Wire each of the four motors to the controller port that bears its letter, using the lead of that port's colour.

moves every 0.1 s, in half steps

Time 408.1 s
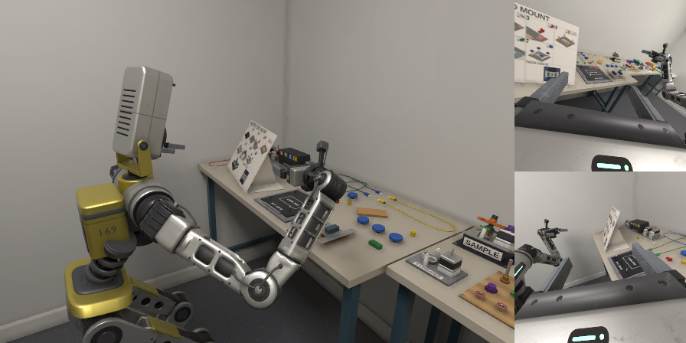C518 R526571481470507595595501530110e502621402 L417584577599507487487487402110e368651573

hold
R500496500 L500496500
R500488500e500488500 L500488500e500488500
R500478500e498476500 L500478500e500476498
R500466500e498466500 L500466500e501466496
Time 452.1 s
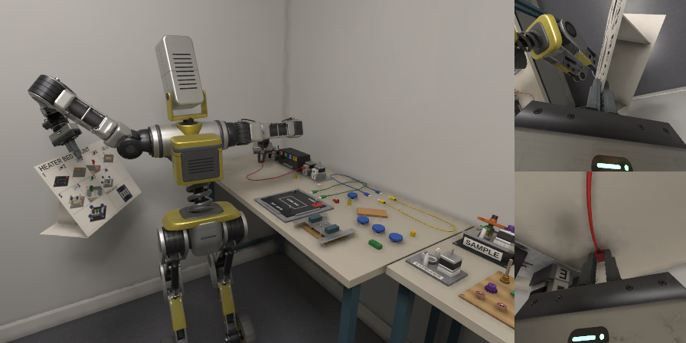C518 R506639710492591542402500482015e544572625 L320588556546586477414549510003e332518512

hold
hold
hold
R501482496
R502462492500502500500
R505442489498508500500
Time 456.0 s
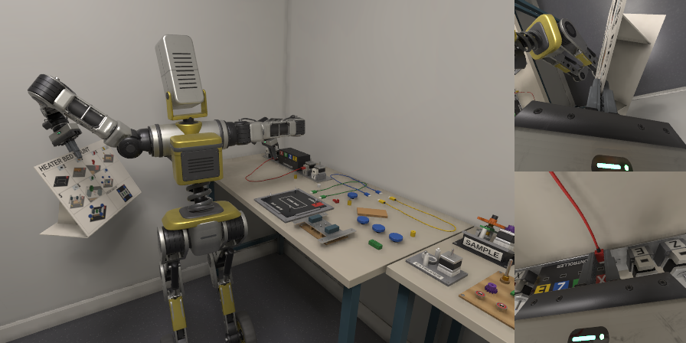C518 R525628693528595516451500587015e546569622 L320588556546586477414549510003e332518512

R502500500497500505500
hold
hold
hold
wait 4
R509500496
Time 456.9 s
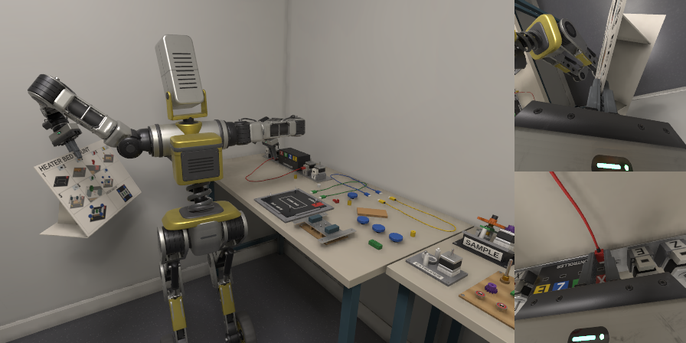C518 R525628693527595515451500587015e546569622 L320588556546586477414549510003e332518512

R516498493
R519498496
R518500502500500498500
R515500505
R511500506
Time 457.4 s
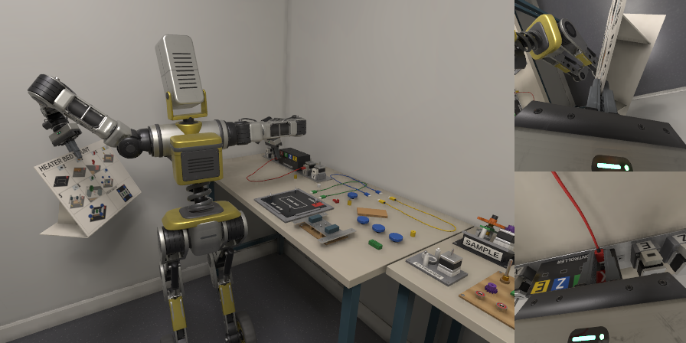C518 R530628693528595516451500587015e547569620 L320588556546586477414549510003e332518512

R509500506
R507500506
R509498504
R513498505
R513498505500502498500
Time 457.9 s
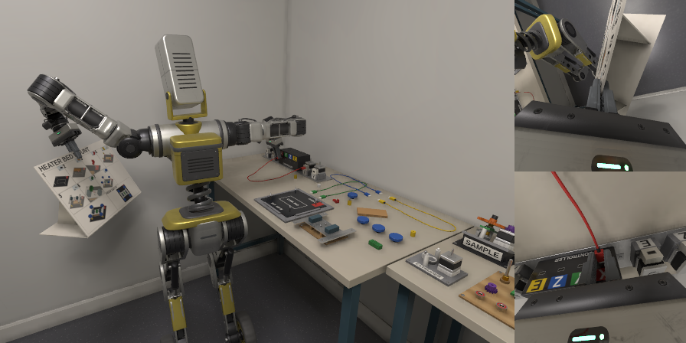C518 R531628694527595515450500587015e547569620 L320588556546586477414549510003e332518512

hold
R509498504503502497500
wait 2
R513500505
R515500507
R515500507
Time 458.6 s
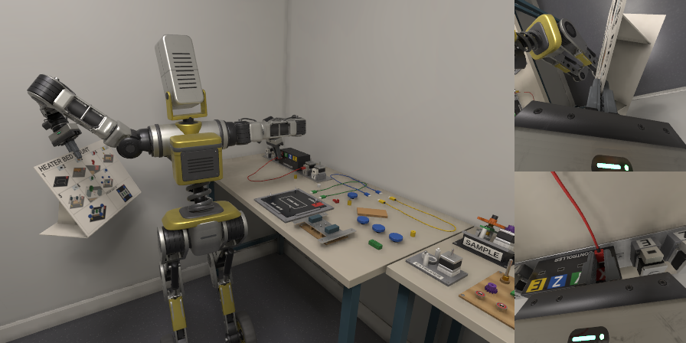C518 R531628694527595515451500587015e547569621 L320588556546586477414549510003e332518512

R515500507
hold
hold
R515500507
R515500505
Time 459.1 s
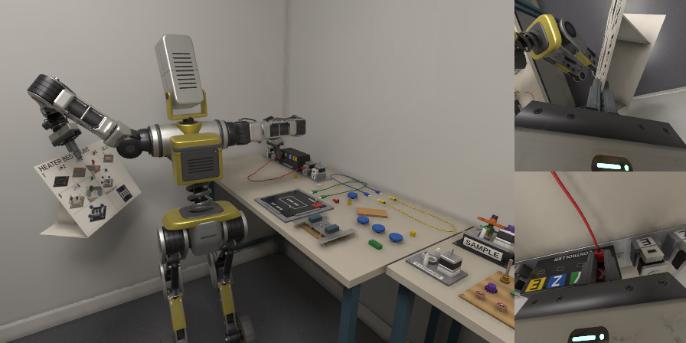C518 R532628695527595515451500587015e547569621 L320588556546586477414549510003e332518512

R515500505
hold
hold
hold
R508500502
R504500501
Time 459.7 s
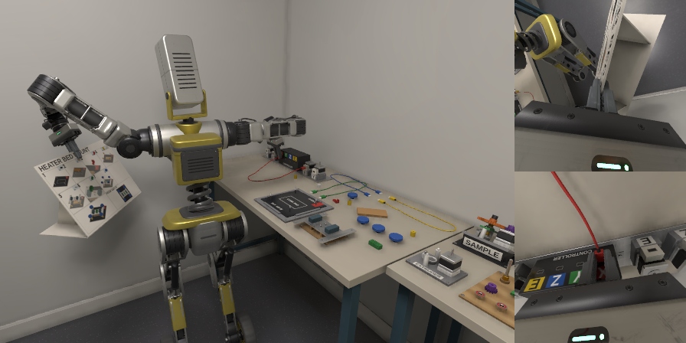C518 R532628695527595515451500587015e547569621 L320588556546586477414549510003e332518512

R500500498500500498500
R497500497500500500500
hold
hold
hold
R500500500500500500500
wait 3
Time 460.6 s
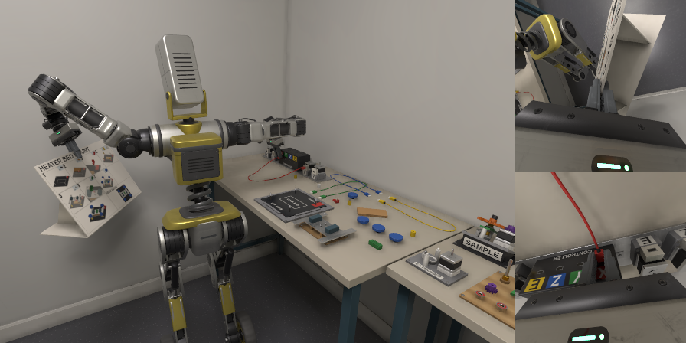C518 R532628695528595516451500587015e547569621 L320588556546586477414549510003e332518512

R498500500500500500515
hold
hold
hold
R498494498
R493482494500500502500
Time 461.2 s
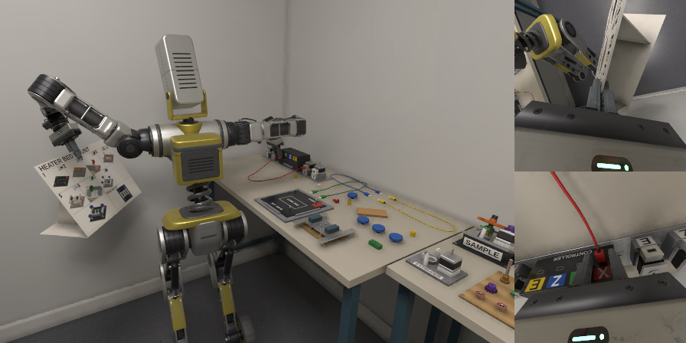C518 R532628695528595516451500587030e547569621 L320588557546586477414549510003e332518512

R486466491
R480448487
R488440481
R517442469503500503500
R550454460507500506490
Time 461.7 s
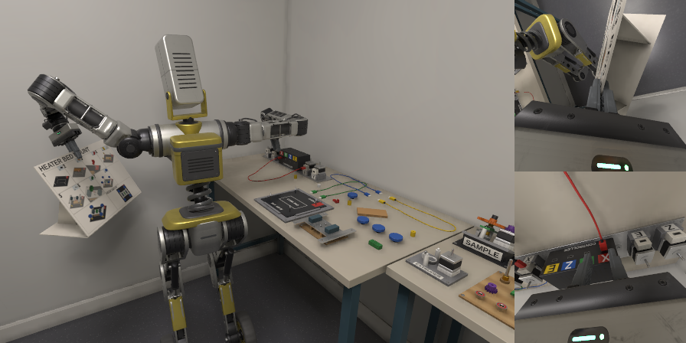C518 R530615690526595517451498587030e549568617 L320588557546586477414549510003e332518512

R575470455509500506500
R588486456507502504500
R592494455503502503500
R592498455502502502500e517498430
R592498453500502500500e512502435
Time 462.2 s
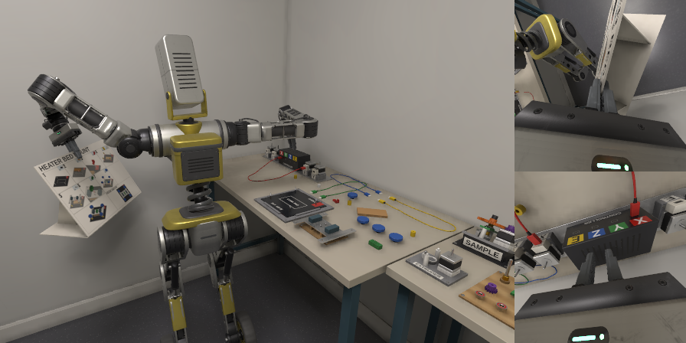C518 R552610678523595522452492587020e556566596 L320588556546586477414549510003e332518512

R592500453498504500500e508502444
R594500453496504499500e506500456
R594502453496504501500e503502460
R592506453494502501500
R590508452493502503500
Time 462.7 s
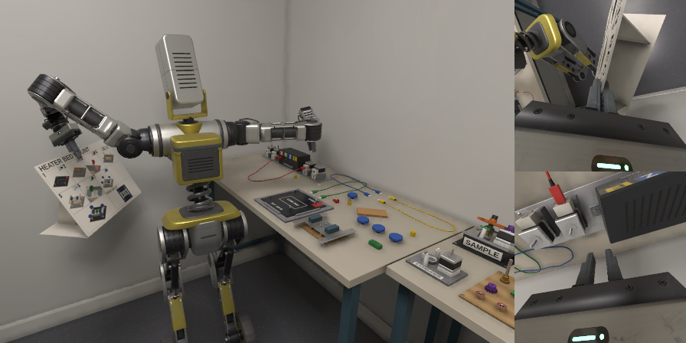C518 R577611665523596518455494589020e557566583 L320588556546586477414549510003e332518512

R590512452490504506500
R586522453490504510500
R579538456487502512500
R565550463489502512500e501512523
R544556477492502508500e500516520
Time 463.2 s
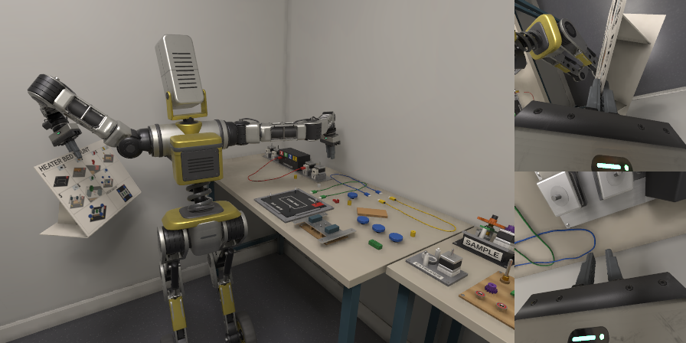C518 R599619653514599508457499590020e557566584 L320588556546586477414549510003e332518512

R523552489
R509540496498500500500
R502526498
R500512500
hold
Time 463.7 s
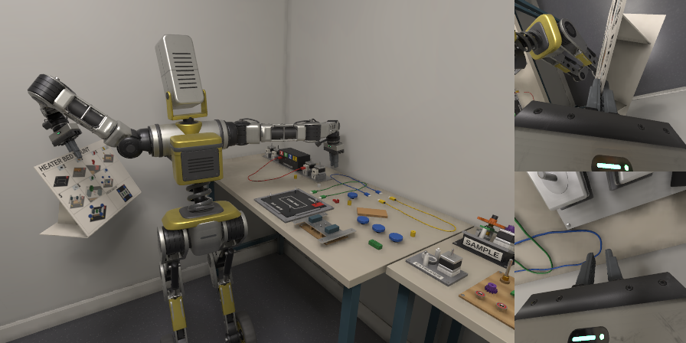C518 R602628651513599506457500590020e557568586 L320588556546586477414549510003e332518512

hold
hold
hold
R498516500
R498532502
R497540503
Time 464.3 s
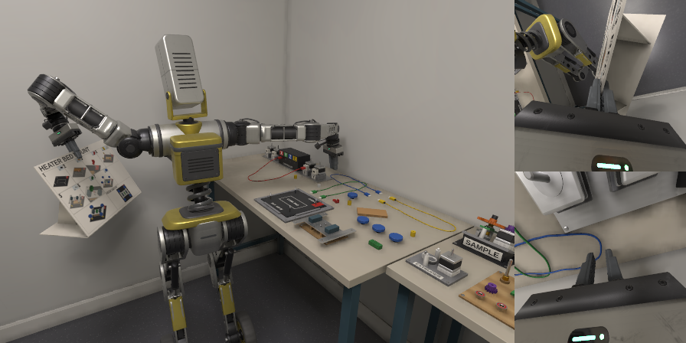C518 R602632651513599506457500590020e557568587 L320588556546586477414549510003e332518512

R498538502
R500534500
R500526500
R500516500
R500510500
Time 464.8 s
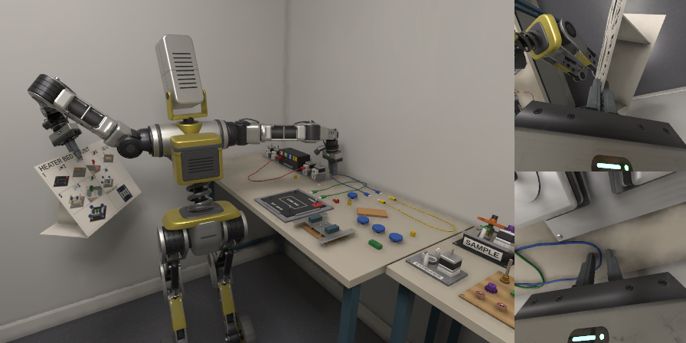C518 R602639651513599506457500590020e557569588 L320588556546586477414549510003e332518512

hold
hold
R500500500500500502480
hold
R500500500500500500500
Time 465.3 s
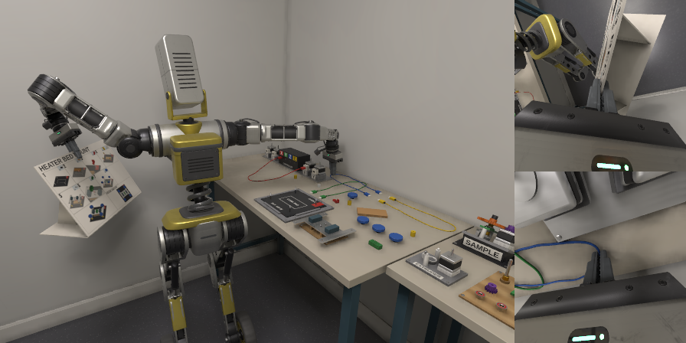C518 R602640651512599506457500590003e557570589 L320588556546586477414549510003e332518512

hold
hold
hold
R500486498502500500500
R499472496504500499500e502502480
R497456493505500497500e501500467
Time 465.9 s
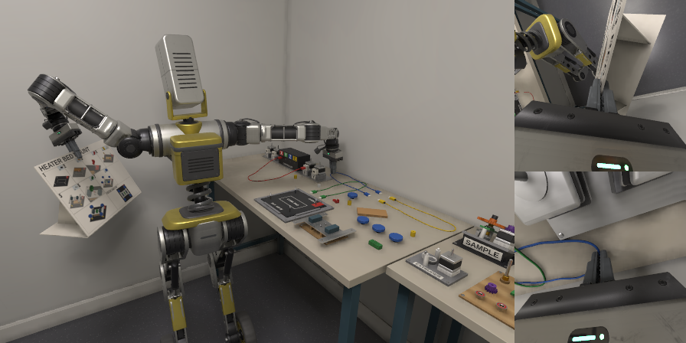C518 R602637651513599507457499590003e557569586 L320588557546586477414549510003e332518512

R498442491507502495500
R498424483509502496500
R496408479513502495500
R495402476516502493500e495488439
R494402472516502493500e494488445
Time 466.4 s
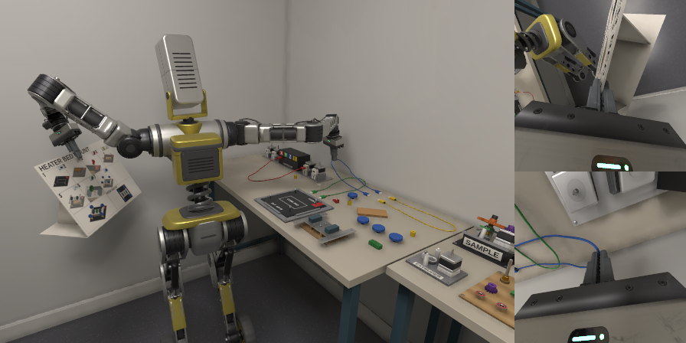C518 R601615646518597517459491591003e557566573 L320588556546586477414549510003e332518512

R494402470516504493500e491488447
R495402466516504493500e489488448
R499404465516506493500e489486457
R507408461514508493500e487486458
R515408458514512491500e487482464
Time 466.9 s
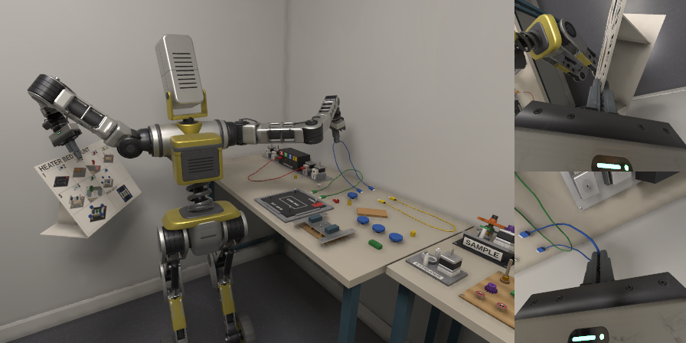C518 R600589637526592530462481591003e554562560 L320588556546586477414549510003e332518512

R524410456514516493500e488480471
R535414454512518492500e491474484
R544418450510522492500e492472488
R550422450510524492500e493468494
R554424450510526492500e494466499
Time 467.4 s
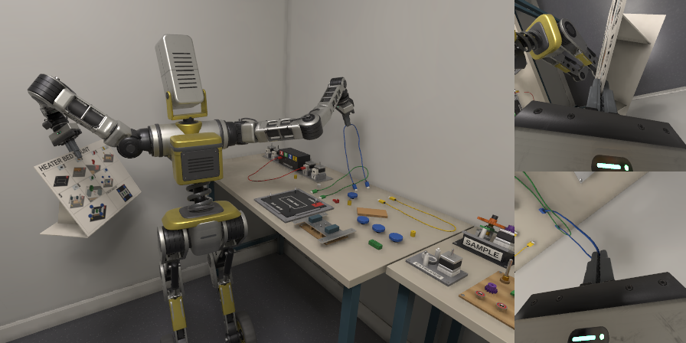C518 R610566624538586534477473594003e551555555 L320588557546586477414549510003e332518512

R551420454510524494500e496460509
R546416459508522493500
R533422470505516495500
R520430482503510497500
R512446490503506497500
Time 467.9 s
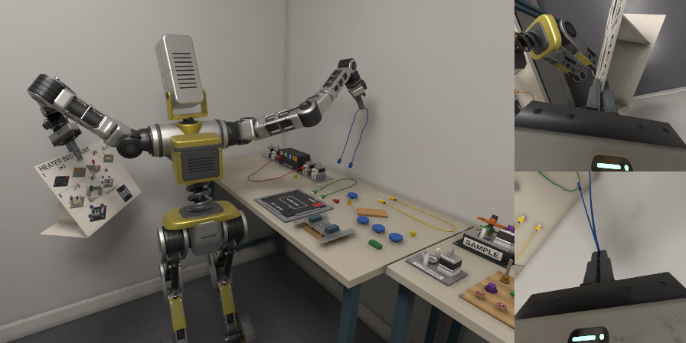C518 R620545614547582532492468594003e550543560 L320588556546586477414549510003e332518512

R507460495
R502478498
hold
hold
hold
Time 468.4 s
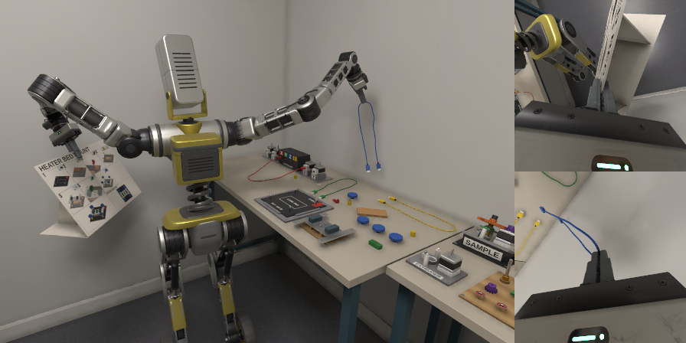C518 R621540614549581532493467594003e549539562 L320588556546586477414549510003e332518512

hold
hold
hold
hold
hold
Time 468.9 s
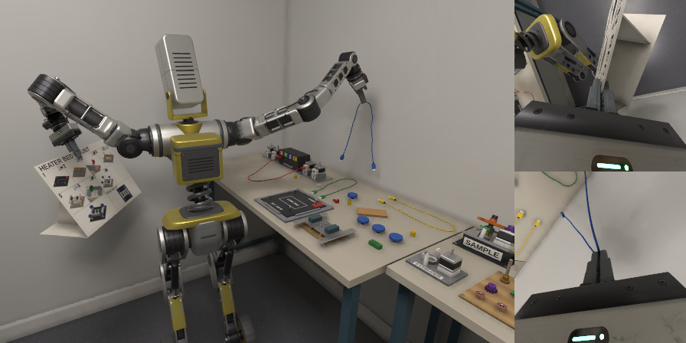C518 R621540614549581532493467594003e549539561 L320588556546586477414549510003e332518512

hold
hold
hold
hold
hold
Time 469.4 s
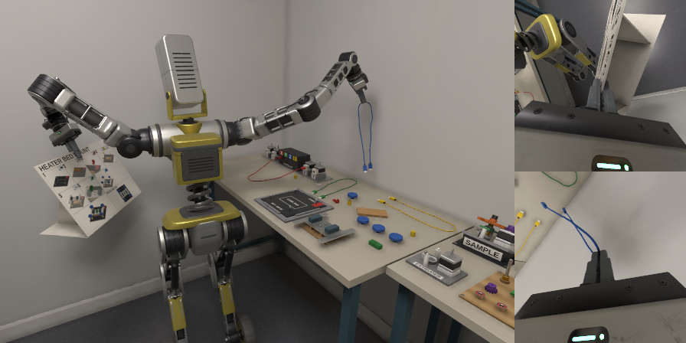C518 R621540614549581532493467594003e549539561 L320588556546586477414549510003e332518512

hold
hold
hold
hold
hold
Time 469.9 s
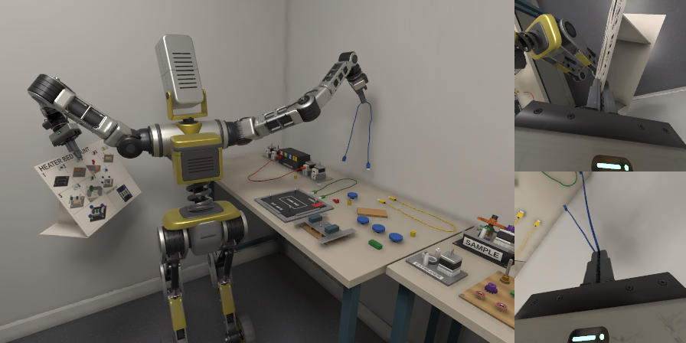C518 R621540614549581532493467594003e549539561 L320588556546586477414549510003e332518512

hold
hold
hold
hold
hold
